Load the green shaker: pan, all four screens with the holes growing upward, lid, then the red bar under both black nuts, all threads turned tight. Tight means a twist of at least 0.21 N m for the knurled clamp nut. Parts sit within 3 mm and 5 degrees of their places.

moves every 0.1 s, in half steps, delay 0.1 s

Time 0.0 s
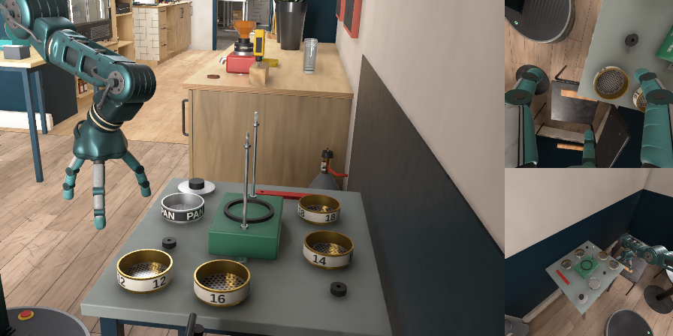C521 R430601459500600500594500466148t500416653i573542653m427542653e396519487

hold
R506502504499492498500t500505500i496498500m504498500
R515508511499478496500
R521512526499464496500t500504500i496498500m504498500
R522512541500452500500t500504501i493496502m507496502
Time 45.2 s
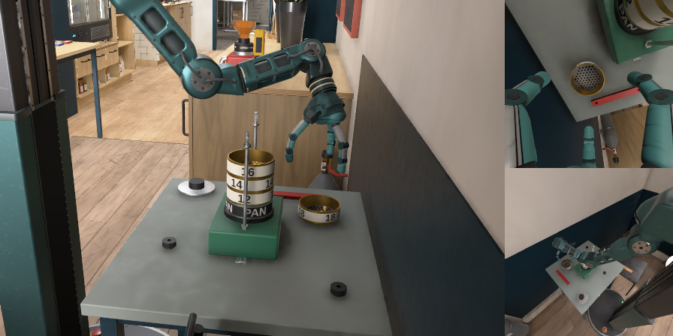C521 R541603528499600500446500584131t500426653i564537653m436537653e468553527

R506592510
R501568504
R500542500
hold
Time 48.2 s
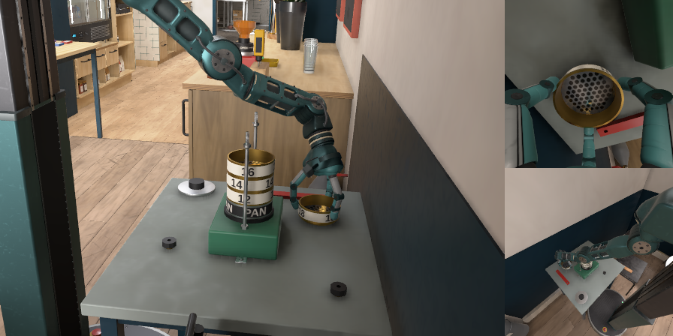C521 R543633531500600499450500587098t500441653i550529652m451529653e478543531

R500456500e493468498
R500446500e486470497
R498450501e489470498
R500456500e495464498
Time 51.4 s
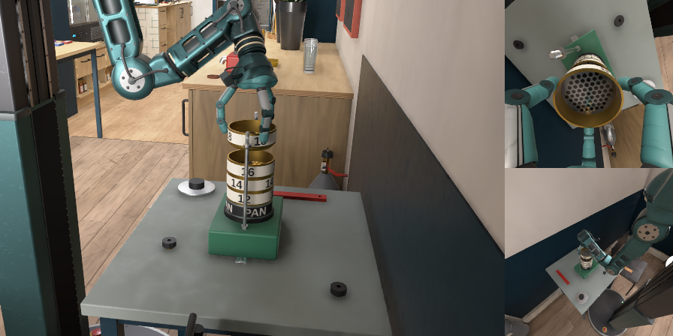C521 R498578505500600500458500591098t500441653i549529652m451528652e434553515

R502522499i479485497m519485497
Ri479485497m519484497
Ri479485497m519484497
Ri479485497m519484497
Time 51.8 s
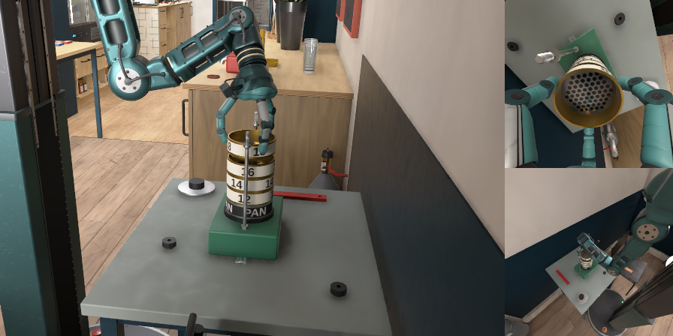C521 R498582505500600500459500591098t500441653i549529652m451528652e432553515

Ri479484497m519484497
R503502501i479484497m519484497
R503506501i479484497m519484497
R501508502i479484497m519484497
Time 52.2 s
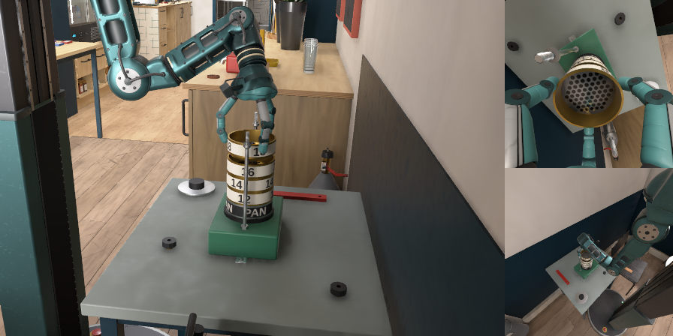C521 R498582505500600500459500591098t500441653i549529652m451528652e432553515

R498508501i480484497m519484497
R498508501i480484497m519484497
R500510500i480484497m518484497
R500510500i480484497m518484497
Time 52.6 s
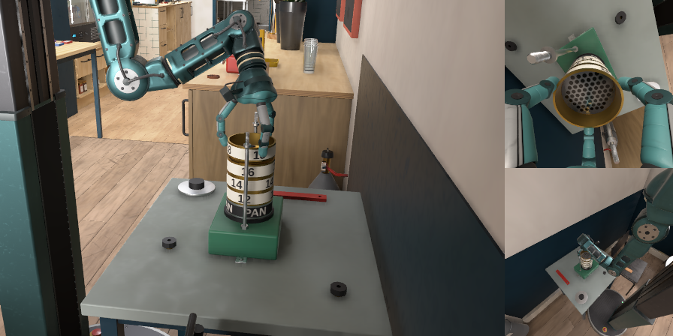C521 R498584505500600500459500591098t500441653i550529652m451528652e431553515

R500510500i480484497m518483497
R500506500i480484497m518483497
Ri480484497m518483497
Ri480484497m518483497
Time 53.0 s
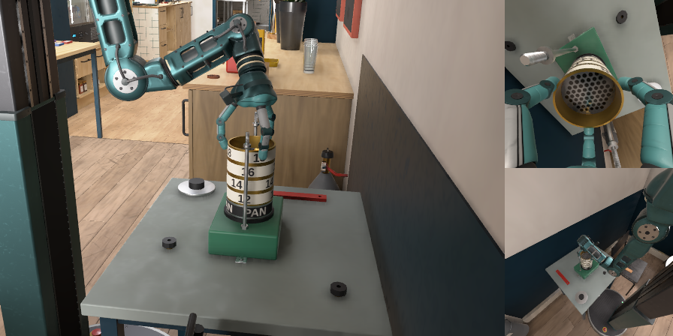C521 R498586505500600500459500591098t500442653i550529652m451528652e430553515

Ri480484497m518483497
Rt500516499i481485497m519485498
R500504500502500499500t500513500i482486499m516487499
Rt500504502i494493502m505493502
Rt500488503i510504503m494501503
Rt500480501i517509501m480511501
Rt500480499i521512498m481511499
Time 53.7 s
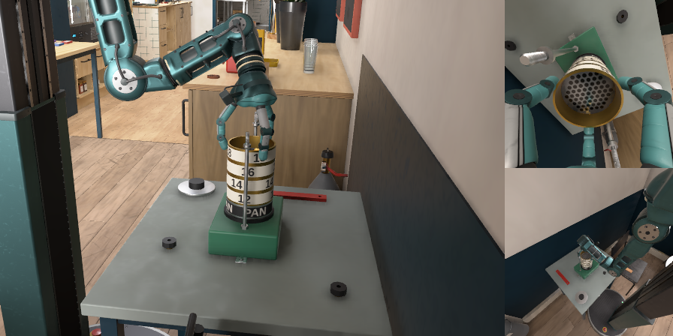C521 R498586505501600500459500591103t500438655i551530654m450529654e430553515

Rt500488498m484509497
R500498500t500493498i508505498m492505498
Rt500496499
Rt500496499
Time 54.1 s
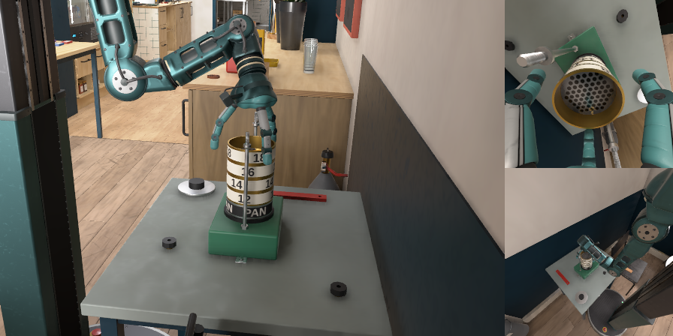C521 R498587505500600500459500591148t500418653i571541653m429541653e430553515

Rt500500499i499500500
R502490499t500511500i494497500m506497500
R500472500t500513500i490494500m511494500
R503452514499504496500t500511500i490494500
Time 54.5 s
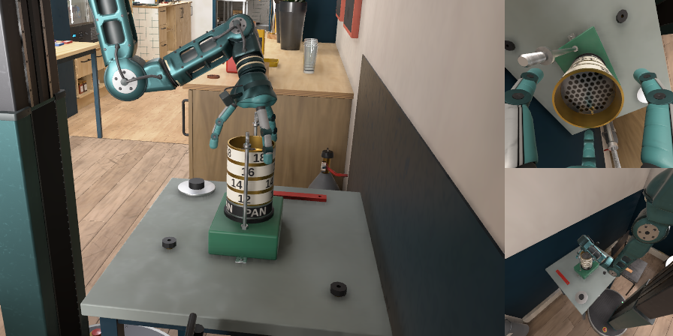C521 R498586505500600500459500591147t500419653i571541653m428541653e430553515

R507440536496510491500t500507500i490494500m509495499
R521450561495518482500t500505500i490494500m509495500
R537472585496522474500t500504500i490494500m509495500
R549494599501522468500t500505500i490494500m510494500
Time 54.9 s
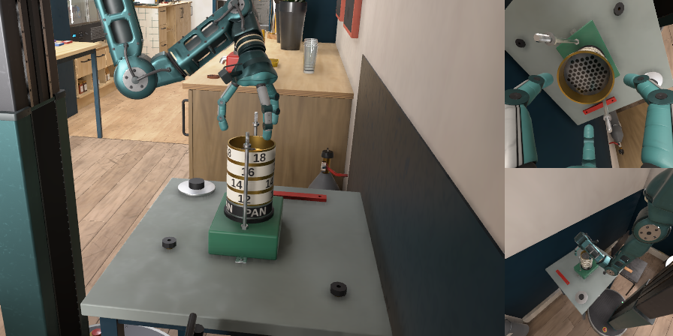C521 R501575511508600498466505594118t500432653i557533653m442534653e435552518

R552508602509522467500t500507500i490494500m510495500
R549518601518524469500t500508500i490494500m510494500
R544526599528526472500t500509500i490494499m510494500
R536532600538530477500t500509500i491495497m510494497
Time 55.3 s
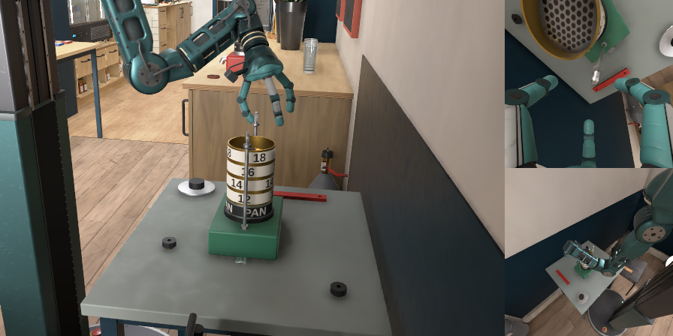C521 R512576533530595499484506598094t500439653i545526653m453527653e438551524

R528536601547536482500t500508500i496497499m504498500
R518538598553542488500t500508500i497499498m504498497
R507540591557546493500t500511496
R493538582556550502500t500502499i495497497m506496497
